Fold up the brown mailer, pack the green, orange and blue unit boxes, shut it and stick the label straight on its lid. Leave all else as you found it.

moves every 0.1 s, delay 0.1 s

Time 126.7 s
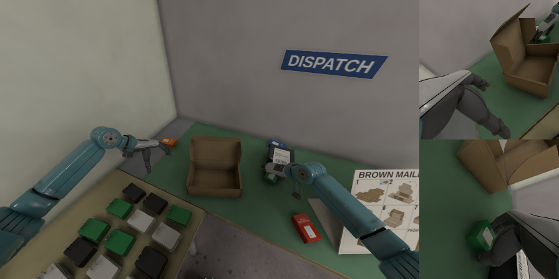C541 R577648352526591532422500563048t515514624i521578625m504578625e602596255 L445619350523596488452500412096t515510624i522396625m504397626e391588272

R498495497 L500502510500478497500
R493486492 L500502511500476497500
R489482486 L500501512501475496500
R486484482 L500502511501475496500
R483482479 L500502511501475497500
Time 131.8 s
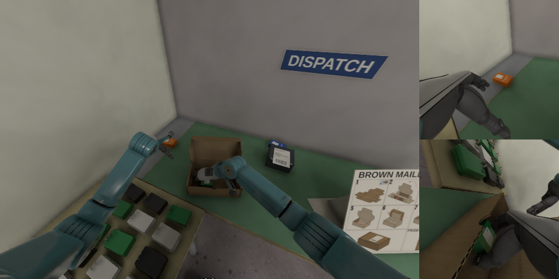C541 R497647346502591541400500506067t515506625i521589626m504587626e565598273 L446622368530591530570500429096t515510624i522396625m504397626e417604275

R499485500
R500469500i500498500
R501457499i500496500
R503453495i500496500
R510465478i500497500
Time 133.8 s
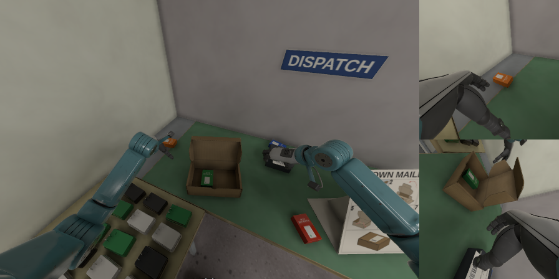C541 R572614347527589538418500557066t515506625i521587626m504588626e610588255 L446622368530591530570500429096t515510624i522396625m504397626e417604275

hold
hold
hold
R500500500e497504499
Re488513499
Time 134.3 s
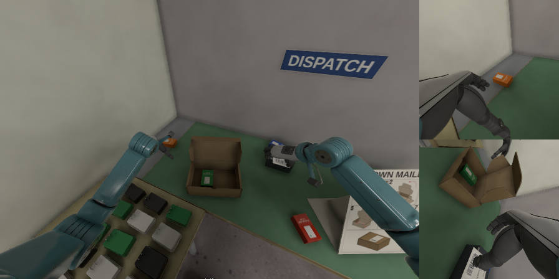C541 R572614347527588538418501558066t515506625i521587626m504588626e609589255 L446622368530591530570500429096t515510624i522396625m504397626e417604275

Re478522499
Re471526500
R500500500e467525501
Re465522502
Re463519503
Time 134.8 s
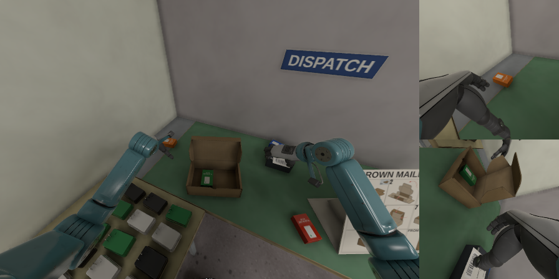C541 R572614347527588538418500557066t515506625i521587626m504588626e594601255 L446621368530591530570500429096t515510624i522396625m504397626e417604275

Re461516504
Re460513506
Re459510507
Re467506506
hold
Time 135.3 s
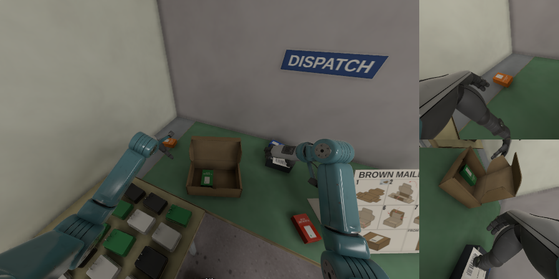C541 R572614347527588538418500557066t515506625i521587626m504588626e574607258 L446621368530591530570500429096t515510624i522396625m504397626e417604275

hold
hold
B505498506
B517494519
B532489535
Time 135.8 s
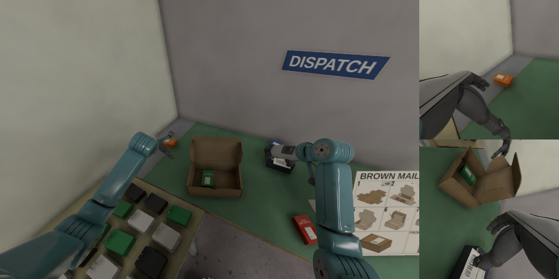C541 R572614348527588538418500558066t515506625i521587626m504588626e573608259 L446621369530590530570500429096t515510624i522396625m504397626e418604276

B544485548
B550484554
B549484553
B543486546
B531490533
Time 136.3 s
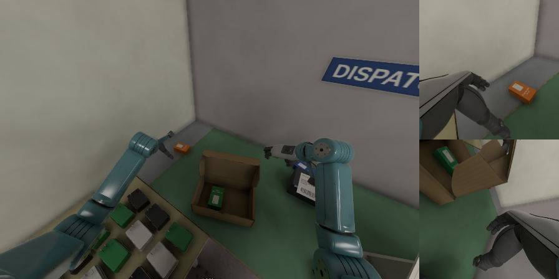C541 R572614347527588538418501558066t515506625i521587626m504588626e573607258 L446622368530591530570500429096t515510624i522396625m504397626e417604274

B515495517
hold
hold
hold
hold
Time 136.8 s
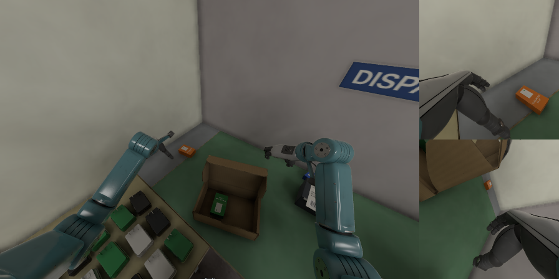C541 R572614347527588538418501558066t515506625i521587626m504588626e573607259 L446621368530591530570500429096t515510624i522396625m504397626e417604275

hold
hold
R523503499499505502500t500496500i500504500m500504500e522497496 L510501511501496499500
R546506498497510503500t500490500i500510500m500510500e541493492 L519503522502493499500
R557508498496512504500t501485499i500511500m500515499e538491493 L525503527502491499500
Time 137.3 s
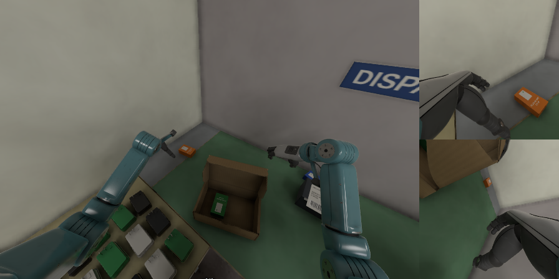C541 R581615347528590534423500563074t515502625i521592626m504592626e582606257 L450622373530590532574500432096t515510624i522396625m504397626e423604278

R555507498497511504500i500512499 L524503527502491498500
R554506497497511504500 L523503526503491498500e528488521
R555506497496512504500m500503500 L523503526503491499500e523484522
R555507498496512503500 L523504526503491499500e525482522
R552509498497511503500 L521508525502491498500e528482519
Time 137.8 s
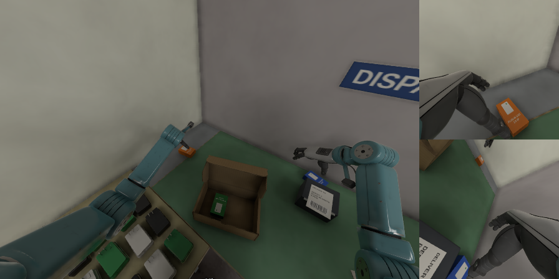C541 R611619345527594522438500578096t516490624i521604625m504604625e593601256 L462624388526588541584501446096t515510624i522396625m504397626e438596290

R542518498498509503500 L515516518501494498500
R531527498498507502500 L509523510501497499500
R516521499 L503518504
R506508500 L501508501
hold
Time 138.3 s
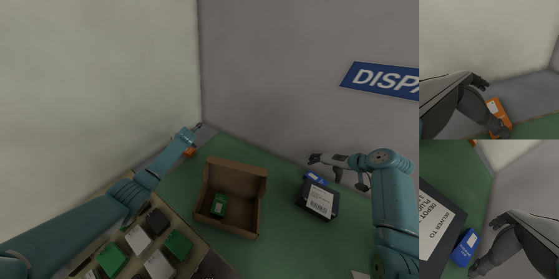C541 R625628344526595516446500584096t516490624i521604625m504604625e597598256 L467632393525587544587500451096t515510624i522396625m504397626e445593294

R500501500
hold
R500500500500501500500
hold
R499500500500500500500
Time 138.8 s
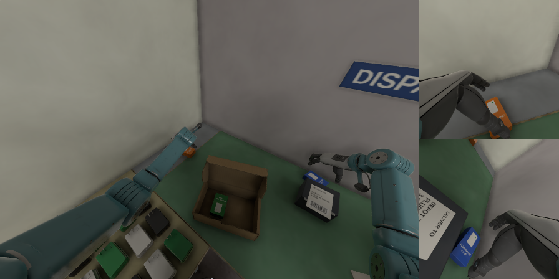C541 R625628344526595516447500585096t516490624i521604625m504604625e597598256 L467632393525587544587500451096t515510624i522396625m504397626e445593293

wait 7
R501500500
R503501501e492501506
R505504503501501499500e483502513
R503508503e477503516
R500510501500500500500e479502514
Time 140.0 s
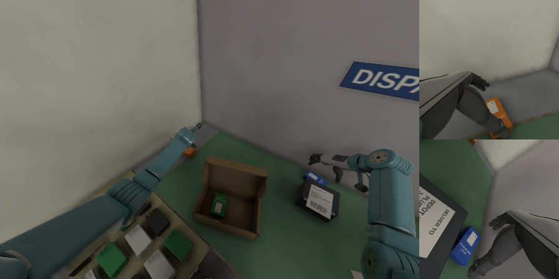C541 R626630345527595517447499585096t516490624i521604625m504604625e591599261 L467632393525587544587500451096t515510624i522396625m504397626e445593293

R498508500e486501510
R499503500499500500500
R500501500
hold
hold
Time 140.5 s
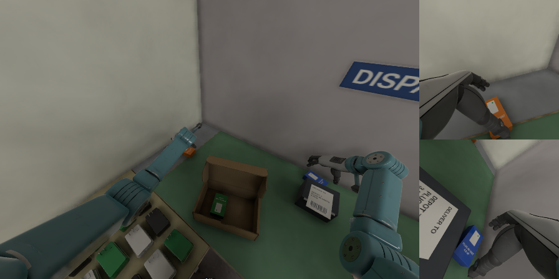C541 R626632345526595516447500585096t516490624i521604625m504604625e588599263 L467632393525587544587500451096t515510624i522396625m504397626e445593293

R499512499 L500513500500499500500
R499524498 L500525500
R499527499 L500527500
R500522500 L500522500
R500519500 L500519500
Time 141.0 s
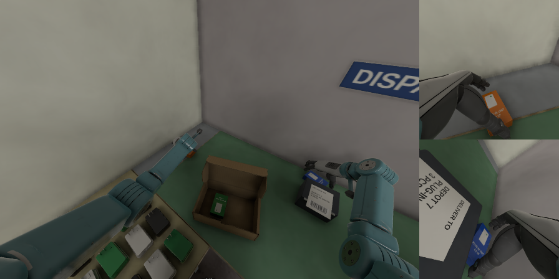C541 R626642345526595516447500585096t516490624i521604625m504604625e587601262 L467642393524587544588500452096t515510624i522396625m504397626e448593293

R500518500 L500518500
R500511500 L500511500
L500504500
hold
hold
Rt500506501i500495501m500497500 Lt500495501i499505501m500502500
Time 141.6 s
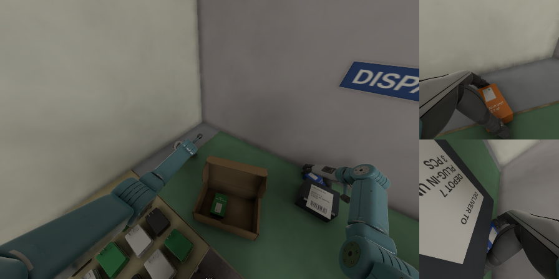C541 R626647345526595516447500585096t516491624i521604625m504604625e587601261 L467647393524587544588500452096t515510624i522396625m504397626e449592294

Rt500508501i500493501m500495500 Lt500493501i499507501m500504500
Ri500493500m500495500 Lm500504500
Rt499505500i500496500m500494500 Lt500496500i500504500m500504500
Rt499499500i500502500m500495500 Lt500496500i500504500m500504500
R500500500m500495500 Lt500496500m500504500
Rm500495500 Lt500501500i500499500m500504500
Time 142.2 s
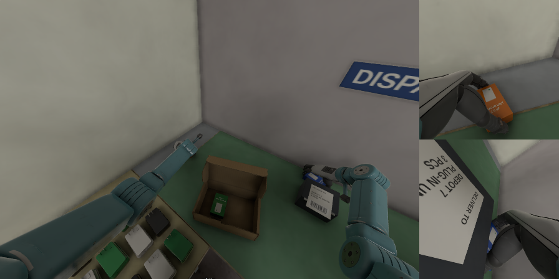C541 R625647345526595516447500585085t515497624i521598625m504596625e587601261 L467647393524587544588500452084t515502624i521404626m504403626e449592294

Rt500505500i500496500m500499500 Lm500505500
Rt500512501i500492501m500498500 Lt500499500i501500500m500499500
Rt501517501i500490501m500497500 Lt500491501i500505501m501500500
Rt500515501i500492501m500494500 Lt500485501i500508501m500501500
Rt500515501i500491501m500493500 Lt501484501i499510501m500505500
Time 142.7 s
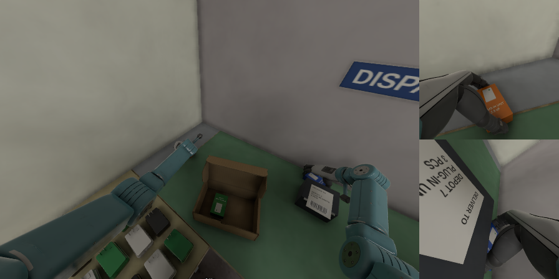C541 R626647345526595516447500585080t515500625i521595626m504595625e587601261 L467647393524587544588500452082t515501625i521404626m504404625e449592294

Lm500506500
Li500510501
R500498500 L500498500
R500487500 L500491500
R500474500 L500483500
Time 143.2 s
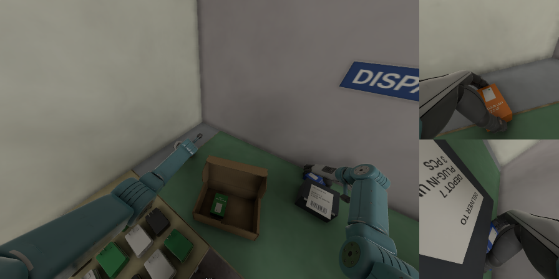C541 R625645345526595516447500585080t515500625i521595626m504595625e587601261 L467645393524587544588500452080t515500625i521405626m504405626e449592293

R500463500 L500477500
R500457500e501494507 L499474499
R500453500e502492510 L498470499500502500500
R497453499500501500500 L497469497500504500500
R486460497500506500500 L493473493500510500500e476507495
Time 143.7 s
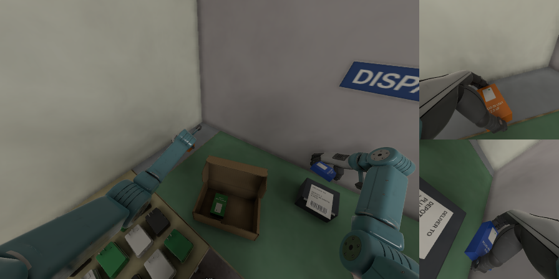C541 R625622344527595516447500585080t515500625i521595626m504595625e588598264 L466631392526587543586500449080t515500625i521405626m504405626e444594292

R473471494500511500500e485509497 L488480489500516500500e463508492
R461485492500516500500e484517486 L486487486500519500500e458508489
R455494490500519500500e488519478 L487491485500520500500
R453499490500520501500e491517478 L487493486500520500500
R452499490500519501500e494512482 L486493487500520500500
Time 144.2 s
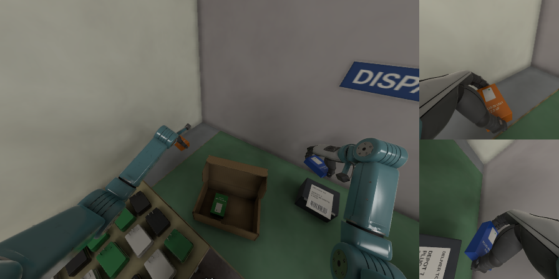C541 R605614340530595508475500597080t515500625i521595626m504595625e581606257 L460624385538587532565500424080t515500625i521405626m504405626e424597287

R453500490500519501500e497508487 L487495487500520500500
R458499491500518501500e500504493 L488495488500518500500
R473500494500511501500e503501497 L492496492500511499500
R489500498500505500500e505499499 L497498497500505499500
Re504499500
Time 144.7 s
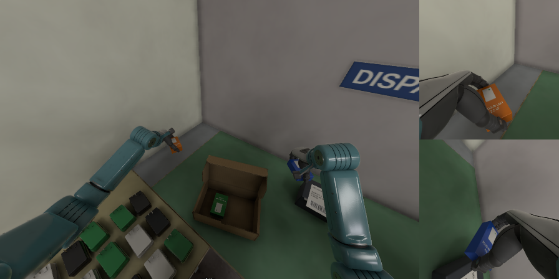C541 R588614336532595500499500600080t515500625i521595626m504595625e581608253 L456621380545586522543500410080t515500625i521405626m504405626e412596282

R500500500
hold
hold
B499501499
B491503492
B477507480
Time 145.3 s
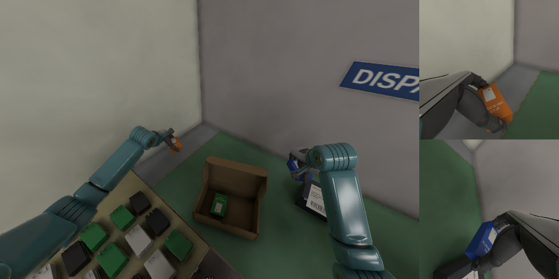C541 R588614335531595500499500600080t515500625i521595626m504595625e581608251 L455621379545587522543500410080t515500625i521405626m504405626e412596282

B463511468
B454514460
B453515459
L499500500 B458514463
B469510472
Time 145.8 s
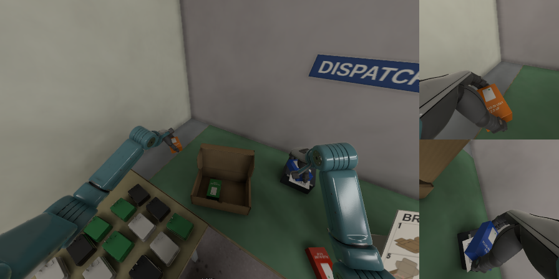C541 R588614336531595500499500600080t515500625i521595626m504595625e581608250 L456621380545586522543500410080t515500625i521405626m504405626e412596282

B484505485
hold
hold
hold
R500499499
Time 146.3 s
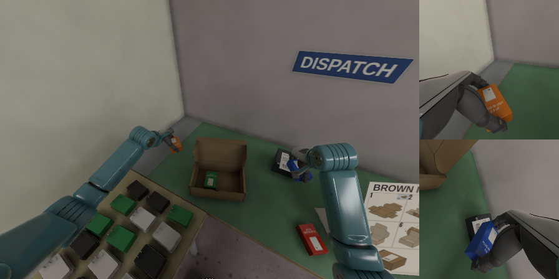C541 R588614335531595500499500600080t515500625i521595626m504595625e582608253 L455622379545587522543500410080t515500625i521405626m504405626e412596282

hold
hold
hold
hold
R495501496500499500500 L502501475500504500500
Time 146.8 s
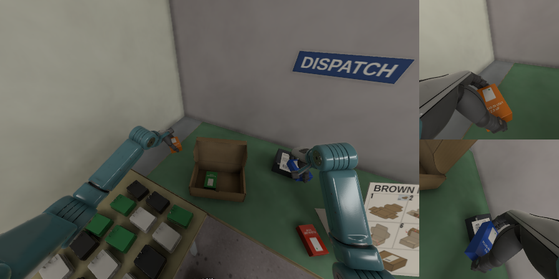C541 R588614336531595500499500600080t515500625i521595626m504595625e582608253 L455621380545586522543500410080t515500625i521405626m504405626e412596283

R490502492500497500500 L504502451500508500500
R488502489500497500500 L503503440500509500500
R488502490500497500500 L504503440500509500500
R489503491500497500500 L505504440499510500500e470499462
R489502490500497500500 L506503441499510500500e471494463
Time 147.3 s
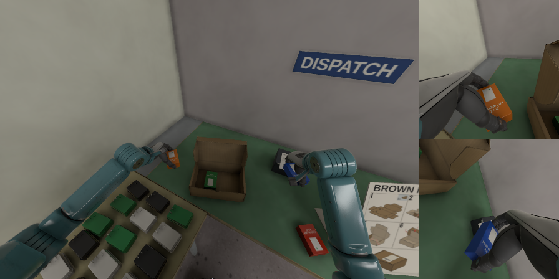C541 R582615331531595502494500600080t515500625i521595626m504595625e580610249 L458623350548587515528501404080t515500625i521405626m504405626e397599263

R488502490500497500500 L512503443500511500500e478495467
R488502490500497500500 L521503449500511500500e488499475
R489503491499497500500 L537503465499511500500
R489503491499497501500 L551502481499511500500
R489503491500497501500 L559501491499510500500
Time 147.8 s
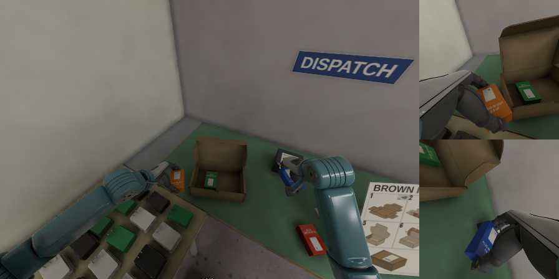C541 R576617326531595503488500599080t515500625i521595626m504595625e579612245 L473624328550587505509500400080t515500625i521405626m504405626e397602255

R489502490500496500500 L560501494500510500500
R489502490500496500500 L560500495500510499500
R488503490500497500500 L559500497500509499500
R488503490500497500500 L557501504500508500500
R489502490500497500500 L553501514500508500500e541499528
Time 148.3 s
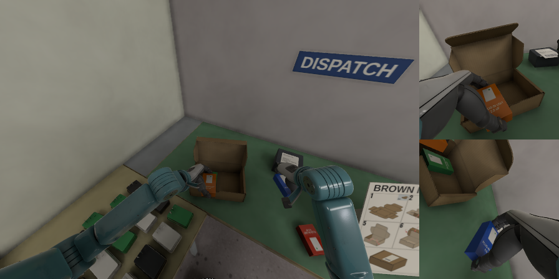C541 R569618320531595506482500598080t515500625i521595626m504595625e577614240 L505625326550587496492500400080t515500625i521405626m504405626e421610267

R489502491500497501500 L537501531500505500500
R490502492500497501500 L519501543500502500500
R493502495 L506501533
L501500515500500499500
R499500499
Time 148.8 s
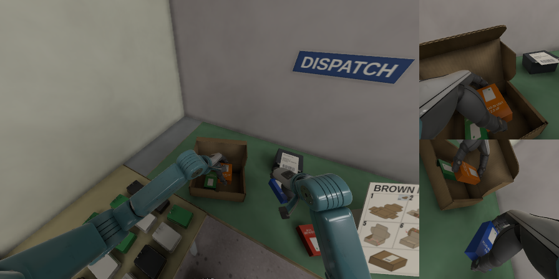C541 R565619317530595507478500598080t515500625i521595626m504595625e577615237 L517625340549587493486500401080t515500625i521405626m504405626e432606278

Rt501514501i499491501m501493500
L498500501
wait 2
L500500500
hold
L500500501
hold
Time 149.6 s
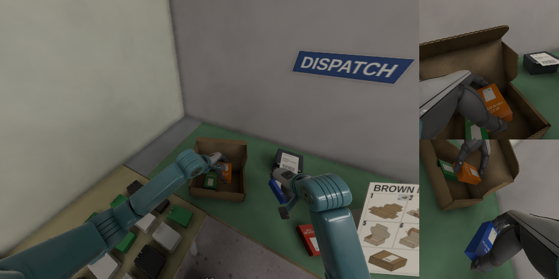C541 R565619317530595507478500598080t515500625i521594626m504594625e576615237 L516625341550587493487500401080t515500625i521405626m504405626e432606278

hold
hold
L501518500
L501536501
L501539500
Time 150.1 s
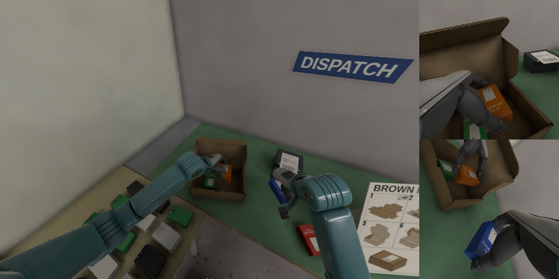C541 R565619317530595507478500598080t515500625i521594626m504594625e576615237 L517633341550587493487500401080t515500625i521405626m504405626e432607276

L500532500
L496523500
L492515501
L488508502
L486504502
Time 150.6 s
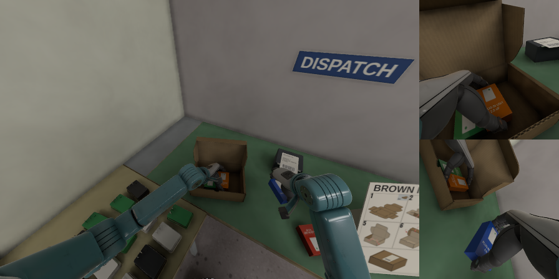C541 R565619317530595507478500598080t515500625i521594626m504594625e576615237 L514644342550587493487500401080t515500625i521405626m504405626e431609273

L486503502
L488504502
L493503501
hold
hold
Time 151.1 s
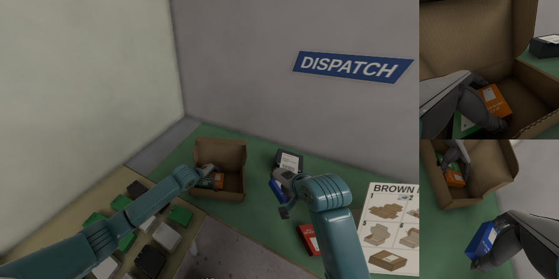C541 R565619317530595507478500598080t515500625i521594626m504594625e577615237 L509646342550587493487500401080t515500625i522405626m504405626e427608272

hold
Lt501493501i500505501m500502500
Lt499500500i500501500m500501500
Lt500501500i500499500m500499500
Lt500501500i500498500m500498500
Lt500501500i500497500m500497500
Lt500502500i500497500m500497500
Lt500503500m500497500
Lt500503500
Lt500503500i500499500
hold
L500493500e497497504
L500480500
